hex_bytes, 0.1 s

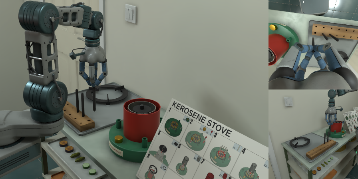R -161 536 1312, 0 100 0, 2 0 100, 6, tips 0 -12 157, 12 0 157, 0 13 157, -13 0 157. Camera 752, 1 40 92, 100 -2 0

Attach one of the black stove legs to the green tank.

7398497EE7FA8078D7FFF800800800800800800800800800800800800
